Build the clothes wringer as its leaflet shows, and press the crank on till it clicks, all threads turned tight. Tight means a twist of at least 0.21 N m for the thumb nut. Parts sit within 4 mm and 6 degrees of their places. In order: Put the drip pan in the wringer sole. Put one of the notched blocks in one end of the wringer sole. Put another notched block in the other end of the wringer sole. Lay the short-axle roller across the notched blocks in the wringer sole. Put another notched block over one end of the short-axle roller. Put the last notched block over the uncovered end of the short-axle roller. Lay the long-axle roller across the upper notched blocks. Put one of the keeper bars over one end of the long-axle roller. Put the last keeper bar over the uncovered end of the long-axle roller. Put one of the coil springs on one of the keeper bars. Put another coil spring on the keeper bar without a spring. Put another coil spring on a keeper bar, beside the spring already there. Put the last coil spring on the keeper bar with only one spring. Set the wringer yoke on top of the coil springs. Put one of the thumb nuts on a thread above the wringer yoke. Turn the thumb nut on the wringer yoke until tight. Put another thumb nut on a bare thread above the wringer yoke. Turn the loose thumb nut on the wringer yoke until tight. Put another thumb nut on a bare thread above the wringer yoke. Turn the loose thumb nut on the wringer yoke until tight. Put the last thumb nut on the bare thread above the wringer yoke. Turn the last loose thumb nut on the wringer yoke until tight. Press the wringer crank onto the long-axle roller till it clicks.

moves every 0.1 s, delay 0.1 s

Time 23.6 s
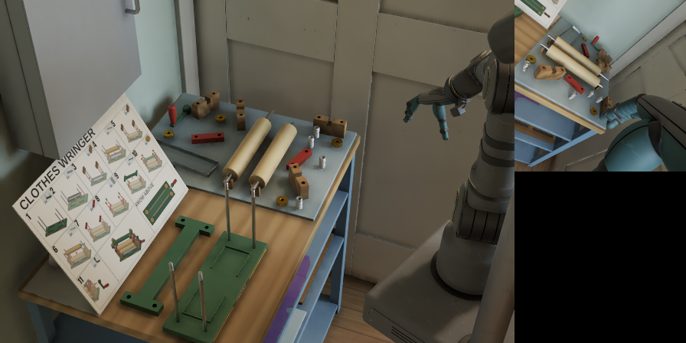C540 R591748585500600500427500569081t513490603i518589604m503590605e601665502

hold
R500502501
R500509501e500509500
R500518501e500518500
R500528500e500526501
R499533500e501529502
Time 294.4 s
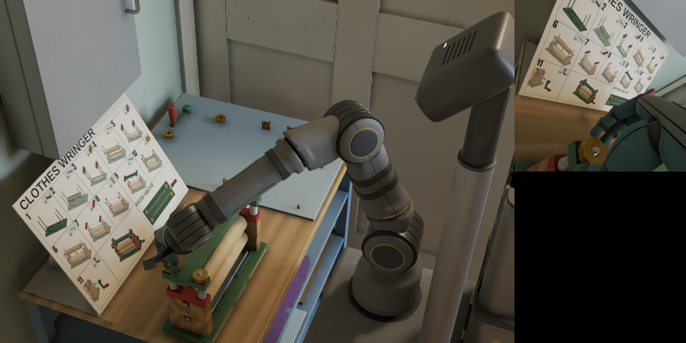C540 R457761495500600500447500585034t513515604i518562605m503562605e541688504

R501500500500436500500t500501500
R499498501499443501500
R498497502499449502500
R497497503499452502500
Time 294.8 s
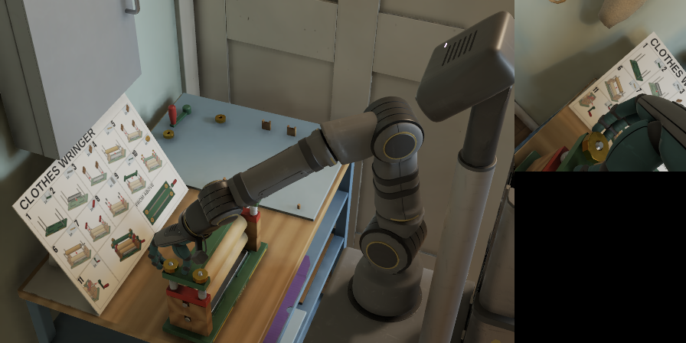C540 R458761495502600500404502529037t513514604i518565605m504564605e555685500

R497497503499452502500
R497498502499450502500
R498498501499447502500
R498498500499439501500
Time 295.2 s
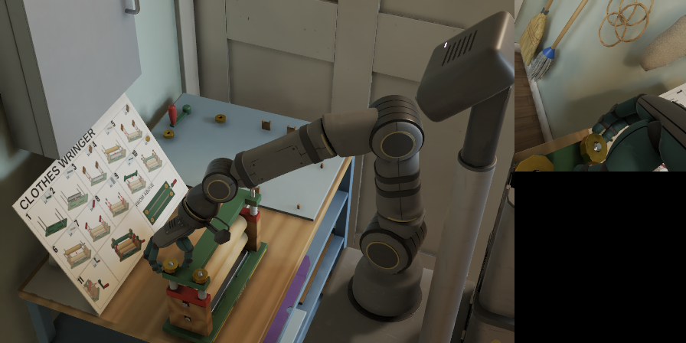C540 R457761495501600500402501480037t513515604i518565605m504564605e555685502

R499498500499431501500
R499499500499424501500
R500499501499421501500
R500500501499420500500
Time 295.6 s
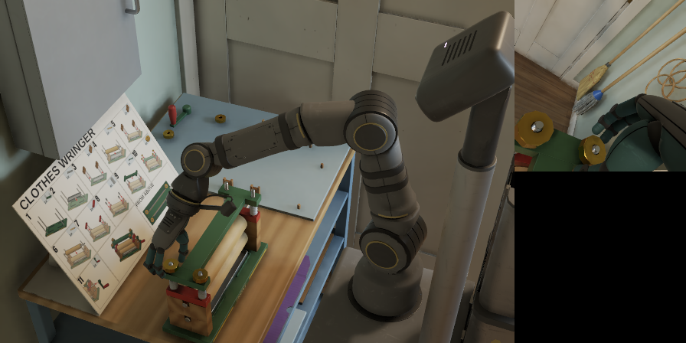C540 R457761495500600501436501423037t513515604i518565605m504564605e544687509

R501500502499420500500
R501501502499420499500
R501501502500424499500
R500501503500444499500
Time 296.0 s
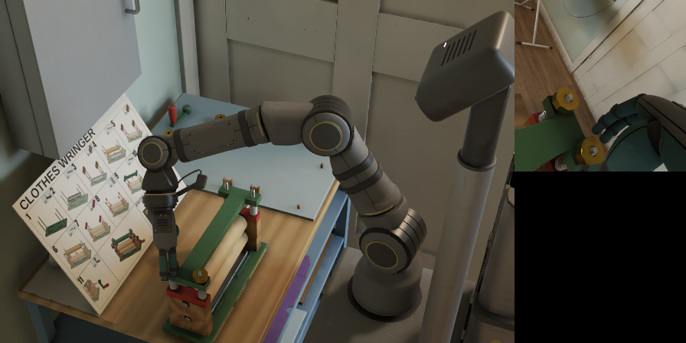C540 R457760495499600499515499401037t513515604i518565605m504564605e527697518

R500500503500467499500
hold
hold
R501500501501498500500
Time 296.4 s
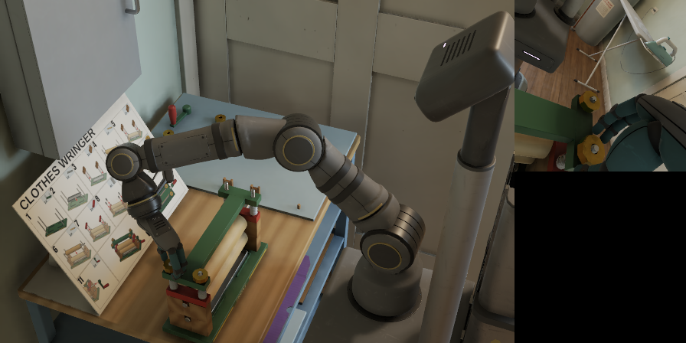C540 R457760495500600499559499419037t513515604i518565605m504564605e516705518

hold
hold
R500500500500501500500t500503500i500497500m500498500
Rt500505500i500495500m500496500
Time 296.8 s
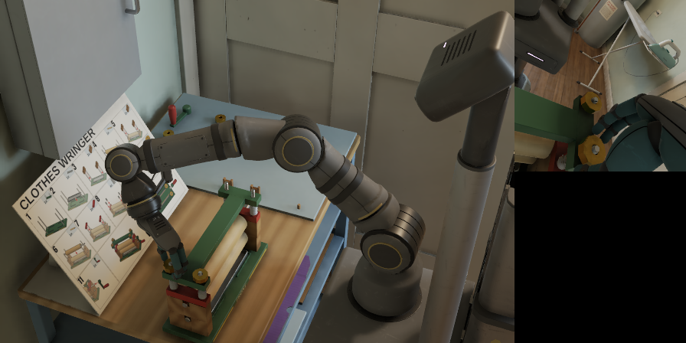C540 R457761495500600500561499420037t513515604i518565605m504564605e516705518

Rm500496500
R500500500500502500500t500504500i500495500m500496500
Rt500504500i500495500m500496500
R501500501500503500500t500499500i500495500m500496500
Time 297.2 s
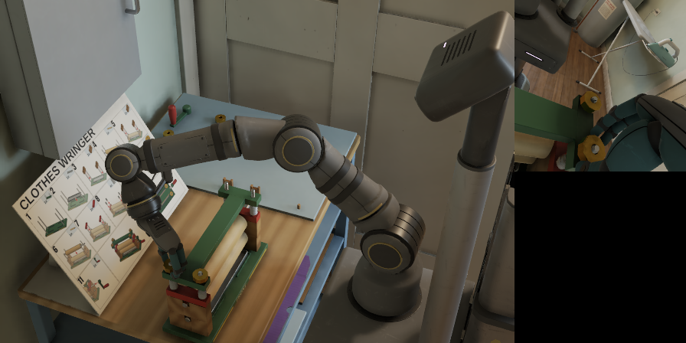C540 R457761495500600499560499420028t513519604i518559605m504559605e516705518

R501500501500509500500i499500500m500496500
R500500501500518500500m500496500
R500499501500534500500t500501500i500498500m500501500
R500499501500549500500t500506499i500495499m500500499
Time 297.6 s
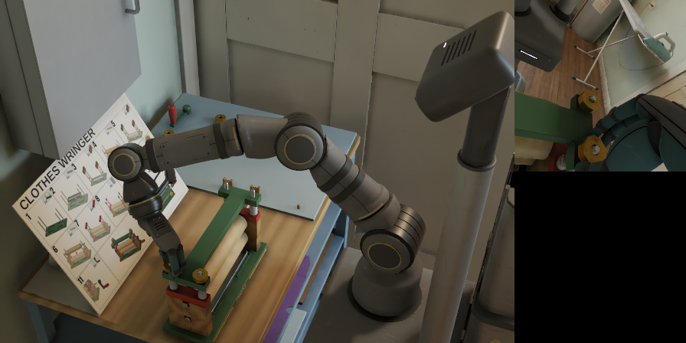C540 R457761495500600500553499415026t513517604i517558605m504555605e518704518

R500499500500563500500t501511498i500492498m500498499
R500499500500572500500t501513498i500492498m500497499
R500499500500578501500t502513497i500492498m500497499
R500499501500580501500t503514497i499492498m500497499
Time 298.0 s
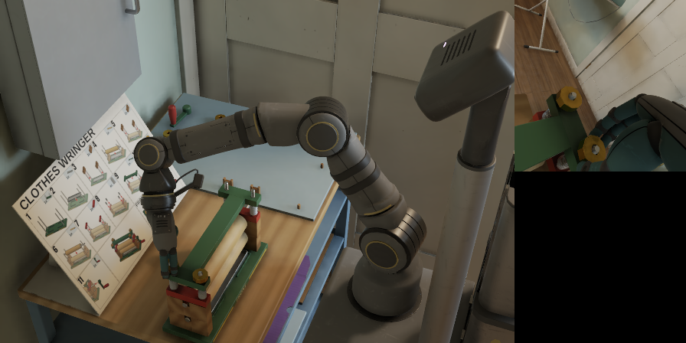C540 R457761495500600500499500400024t512519604i518555605m504555605e530695517

R500499501500581501500
R500499502499580501500
R500499501499571501500
R500499501499561501500
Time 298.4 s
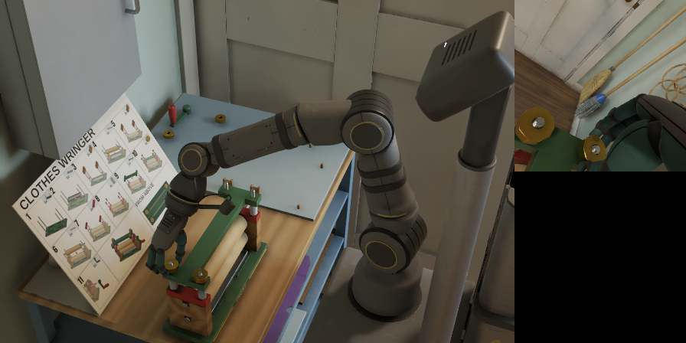C540 R457761495501600501425501434023t511520604i517555605m504555605e547686507

R500499501500553501500
R500499500500548501500
R500499500500547501500t502511497i500489497m500496499
R500499500501546501500
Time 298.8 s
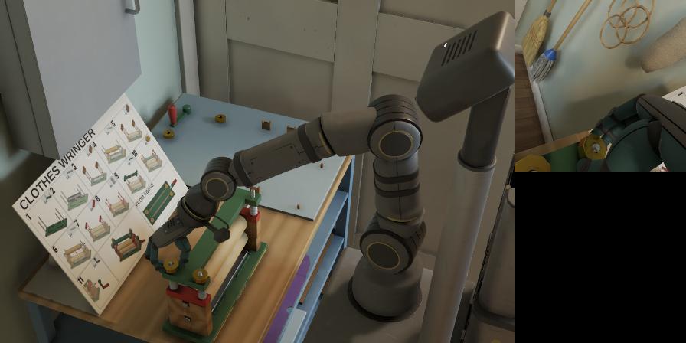C540 R457761495501600500400501490023t513521604i517557606m504556605e555685501

R500499500501548501500
R500499500501555501500
R499499501501565501500
R499499501502573501500e445513516
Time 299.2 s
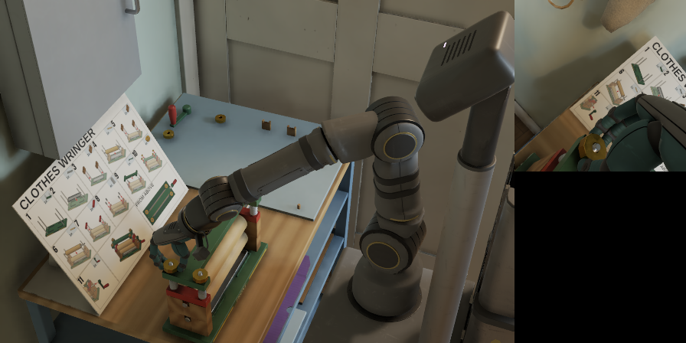C540 R457761495501600499408501539023t512521604i518557606m503556605e554685500

R499498501502578501500
R499498501502581501500
R500499501502582501500
R500499501502582500500
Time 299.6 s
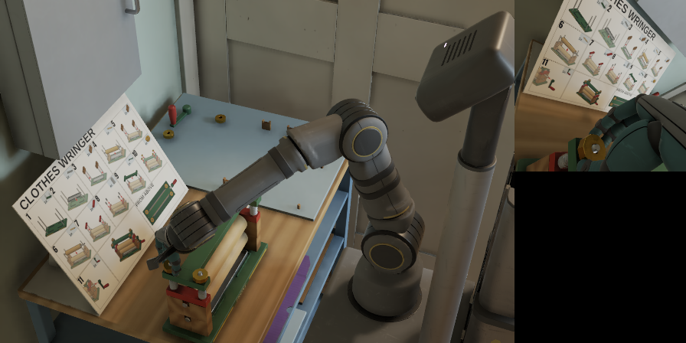C540 R457761495500600498462502592023t512520604i518556605m503555605e537689505

R501499500502579499500t504513497i499491497
R501499500502560498500
hold
R500499500501516499500
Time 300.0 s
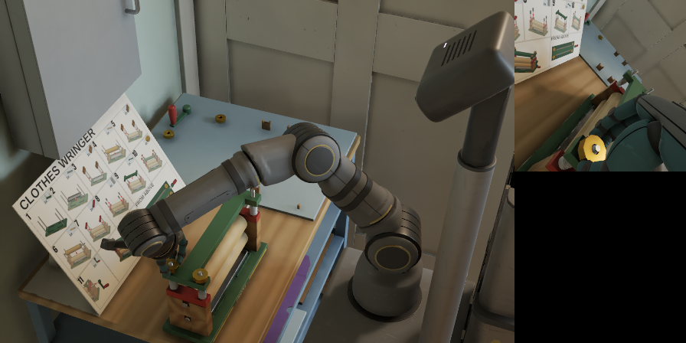C540 R457761496499600499542501591023t512520604i518556605m503555605e519700503

hold
hold
R500499501
Rt503510498i499492498m500497499
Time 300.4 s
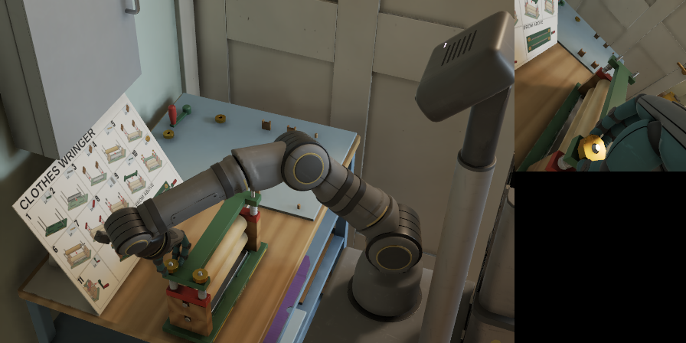C540 R457761495500600500554500584023t513520604i518556605m503555605e516703502

R500499501500492500500t501504499i500497499m500499499
R500499501500482500500t500499500i500501500m500501500
R500499501500463500500t500499500i500501500m500501500
R499499501500445500500t500498500i500502500m500502500
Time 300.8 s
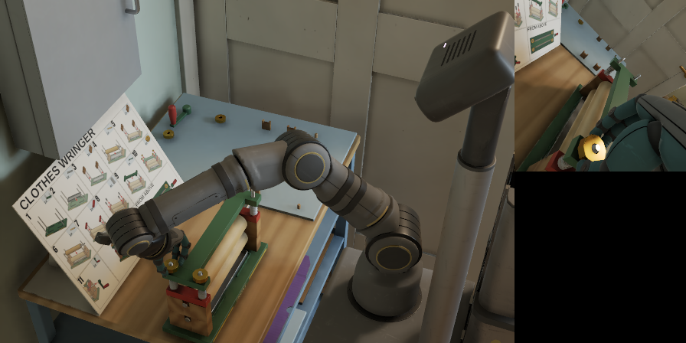C540 R457761495500600500549500587024t513519604i518557605m503556605e517702502

R500499500500431500500t500498500i500502500m500503500
R500499500500424500500t500495500i500506500m500507500
R501499500501421500500t500496500i500505500
R501499500501421500500t500498500
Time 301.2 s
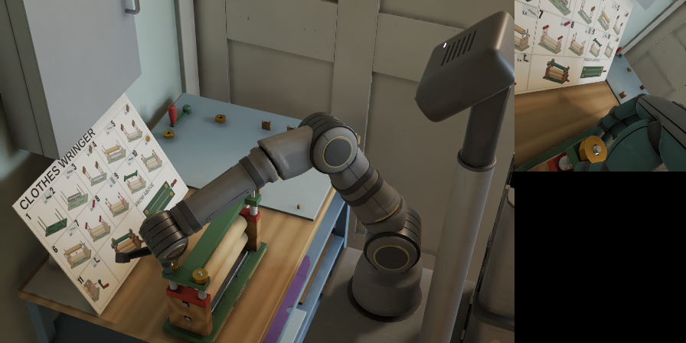C540 R457761495500600500489500599031t513517604i518560605m503560605e530693504

R501499500501424500500
R501500500500429500500
R501500500500435501500
R500499501499442501500
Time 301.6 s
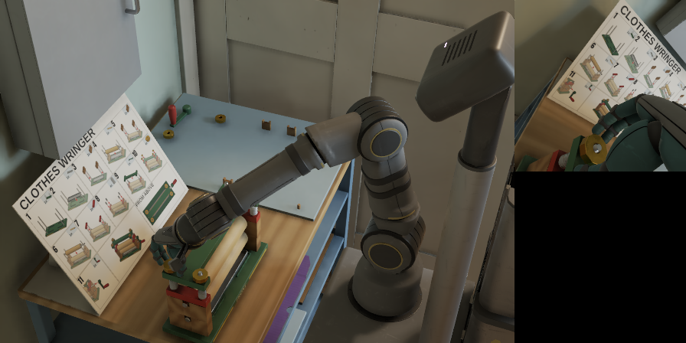C540 R457761495501600500420501560037t513515604i518564605m503564605e549686502

R498497503499448502500
R497497503499452502500
R497497503499452502500
R498498502499451502500
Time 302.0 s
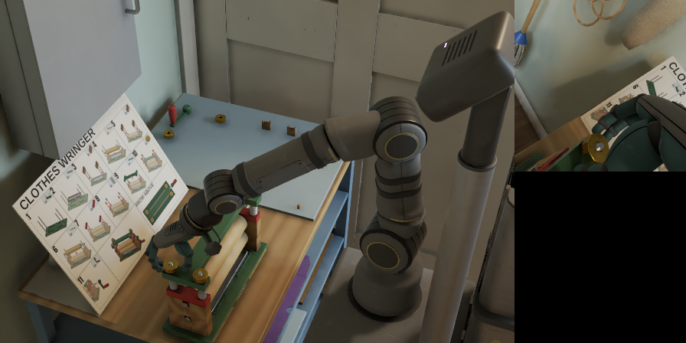C540 R458761495501600500400501505037t513515604i518564605m503564605e556685500

R498498501499448502500
R498498500499441501500
R498498499499432501500
R499499500499425501500
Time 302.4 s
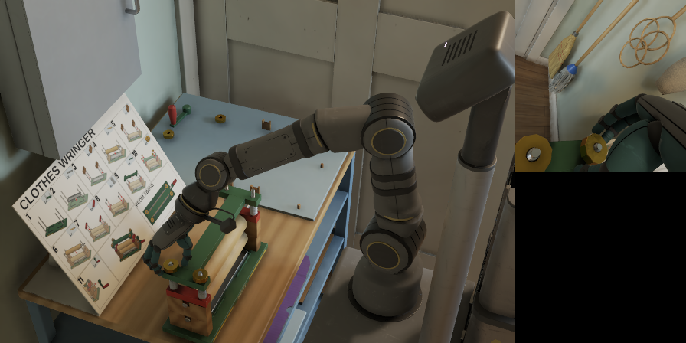C540 R457761495501600500411501454037t513515604i518564605m503564605e551685504

R500499500499421501500e445524538
R501500502499420500500
R501500502499419500500
R501500503499420499500
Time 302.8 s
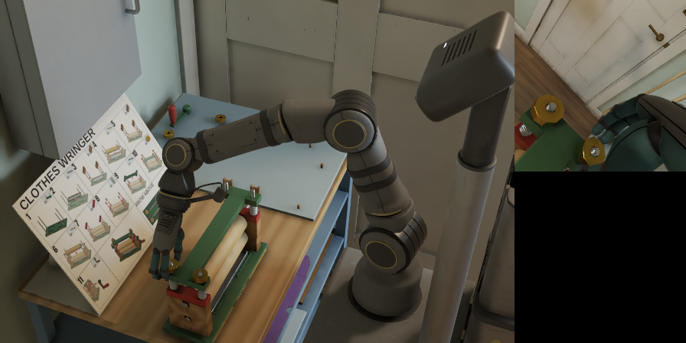C540 R457761494500600500471500404037t513515604i518564605m503564605e536691514

R501500502500422499500
R500500503500441499500
hold
R500500502
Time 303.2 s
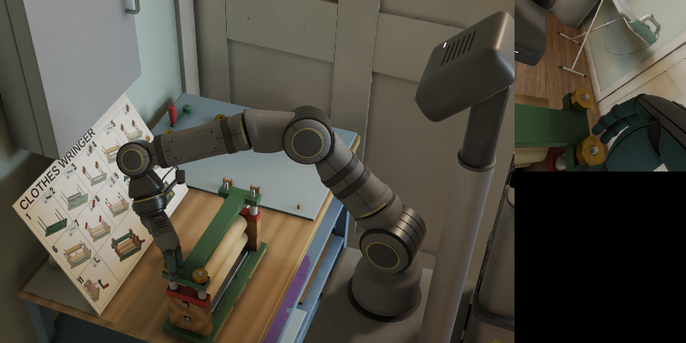C540 R457761495500600499549499413037t513515604i518564605m503564605e519703519

R501500501
hold
hold
Rt500502500i500498500m500498500
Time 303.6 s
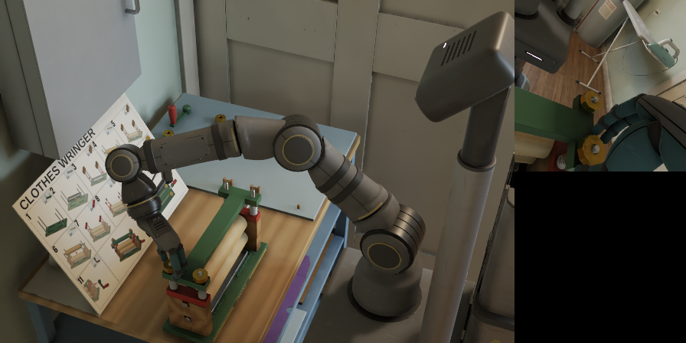C540 R457761495500600499560499420037t513515604i518564605m503564605e516706519

Rt500505500i500495500m500495500
R500500501500501500500i500495500
Rt500504500i500495500m500495500
R500500501500502500500t500499500i500495500m500495500
R501499501500503500500t500498500i500495500m500495500
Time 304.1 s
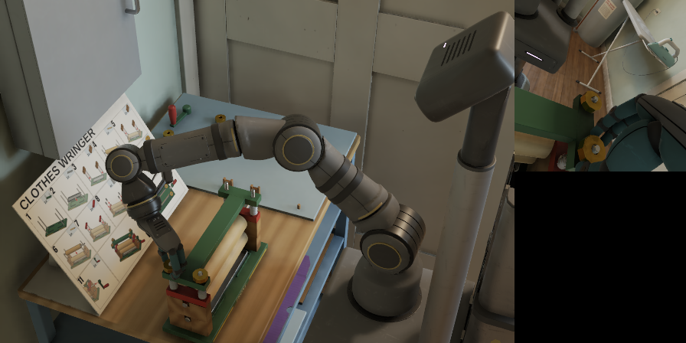C540 R457761495500600499560499420028t513518604i518559605m503559605e516706519

R501499501500509500500m500495500
R500500501500518500500t500501500i500499500m501500500
R500500501500534500500t500506499i500496498m500499499
R499500501500549500500t501511498i500493498m500497499
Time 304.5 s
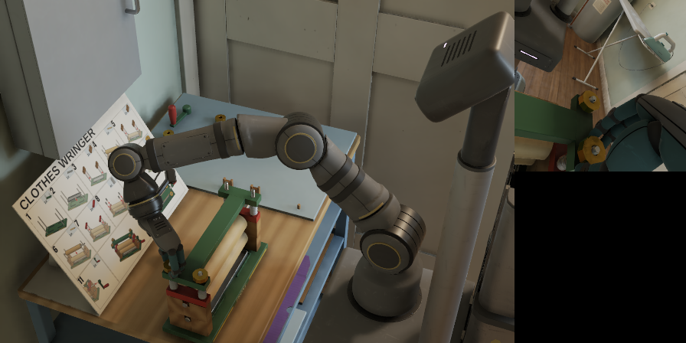C540 R457761495500600499554499416026t513516604i518556606m503555606e518704519

R499499500500563500500t501514497i499491497m500495498
R499499500500572500500
R499499501500578501500t501511498i499492498
R499499501500580501500t501512498
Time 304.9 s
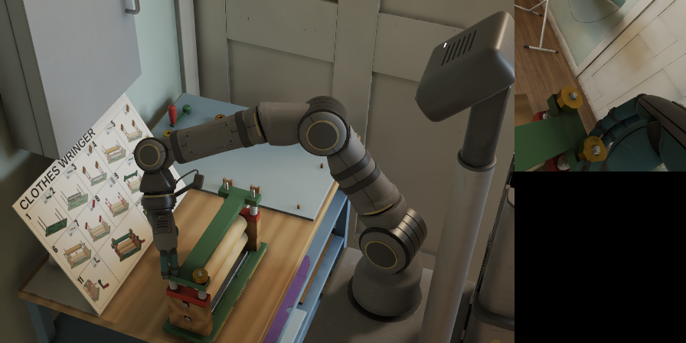C540 R457761495500600500499500400023t513519604i518555605m503555605e530695518

R500499502500581501500t501513497i500492498
R500499503500580501500
R500499503499571501500
R500499503500561501500
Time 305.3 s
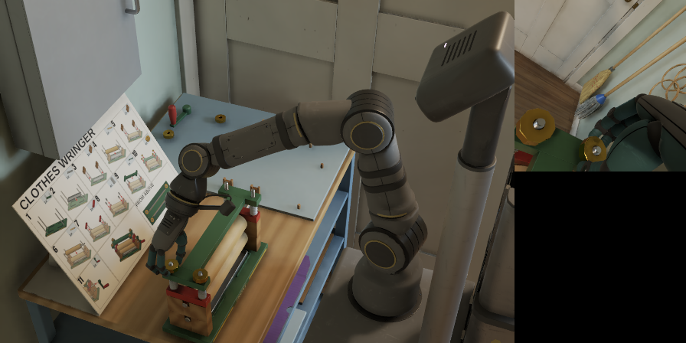C540 R457761495501600500425501434023t512520604i518554605m503555605e547686507

R500499502500552501500
R500499501500548501500t502511498i498490497m500493498
R500499501500546501500
R500499501501546501500
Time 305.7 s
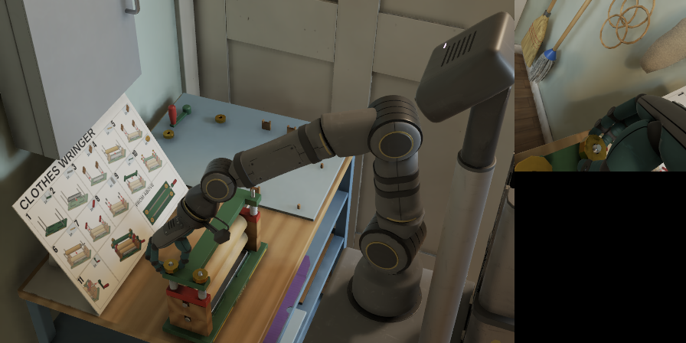C540 R457761495501600500400501490022t512521604i519556605m503556605e555685501

R500500501501547500500
R500499501501555500500
R500499502501565501500
R500499502502574501500
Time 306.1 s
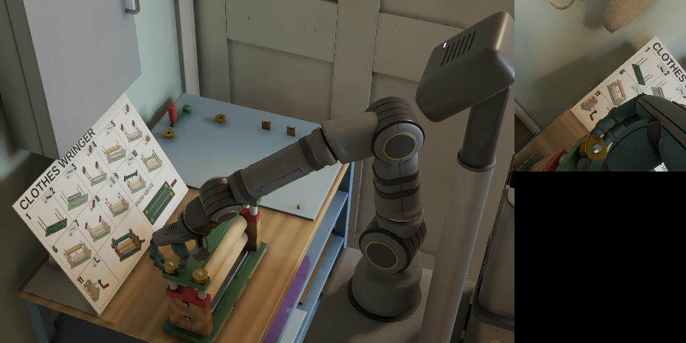C540 R457761495501600499408502539022t513522604i518557605m502556605e554685500

R500498502503579501500
R500499502503581501500
R500499502502581500500
R501499501502581499500e432540497
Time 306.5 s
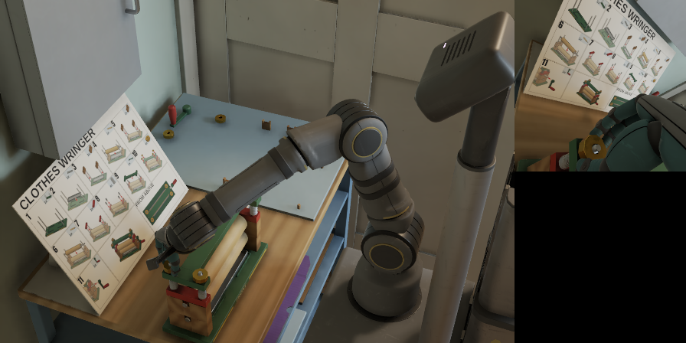C540 R457761495500600498462501593022t513521604i518556605m503555605e537689504

R501500501502579499500
R502500500502560498500
R501499500502537498500
R501499500
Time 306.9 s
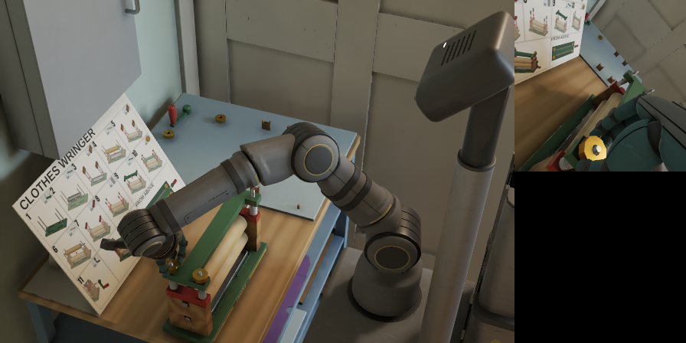C540 R457761496499600500542501591022t513520604i517555605m503555605e519701503

hold
hold
hold
R501499500500491500500t500509498i500492498m501496499
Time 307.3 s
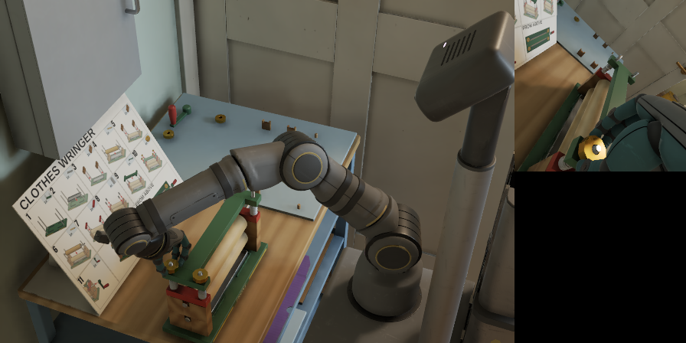C540 R457761496500600501555499584023t513520604i517555605m503555605e516703503

R500499500500480500500t500504499i500497499m500498499
R500499500500460500500t500499500i500501500m500501500
R500499501500442500500t499499500
R500499501500429500500t499498500i500501500m500502500
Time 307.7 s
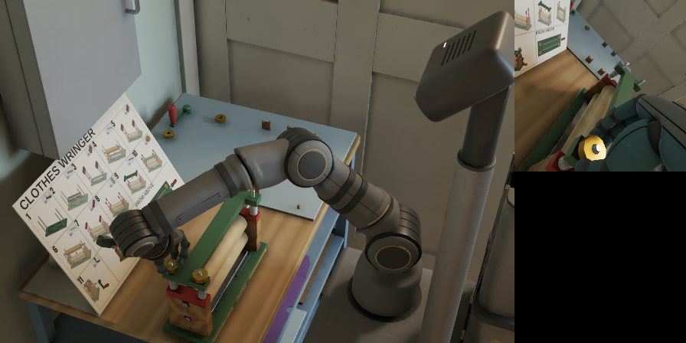C540 R457761496500600501541499591024t514519604i518557605m502556605e519701503

R500499501500423500500t499498500i500502500m500502500
R500499500501421500500t500495500i500506500m500506500
R501499500501421500500t500495500i500506500m500507500
R501499500501424500500t500498500m501505500
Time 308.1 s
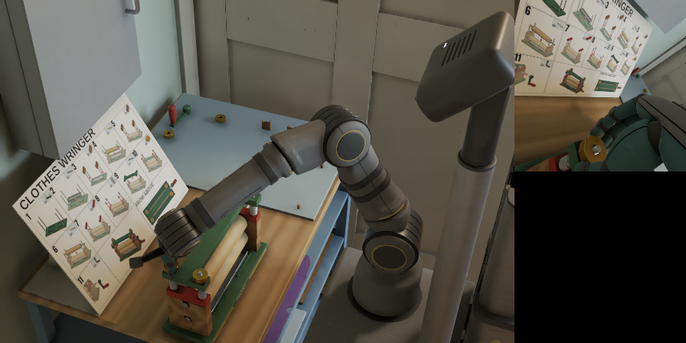C540 R457761495500600500466500594030t513517605i518560606m502559605e535690504

R501500500500429500500
R500499500500436501500
R499498501500444501500
R498498502500450502500
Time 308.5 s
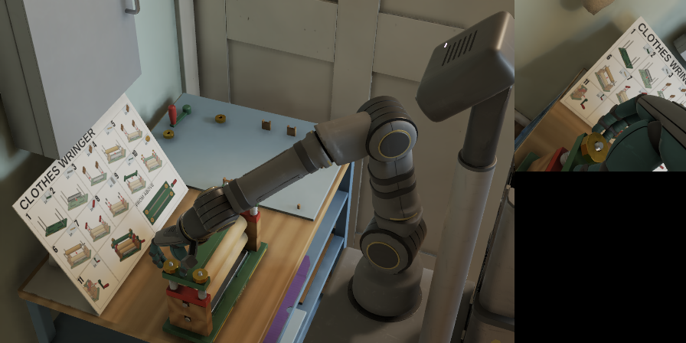C540 R457762495502600500410501544037t513514604i518564606m503564606e553685501

R498498503499453502500
R497498503499452502500
R498498502499451502500
R498498501499448501500
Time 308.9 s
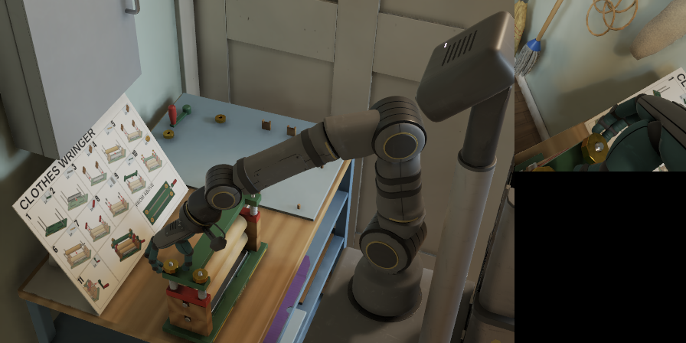C540 R458762495501600500400501493037t513515604i518564606m503564606e556685501

R498498500499441501500
R498498499499432501500
R499499500499425501500
R500499500499421501500
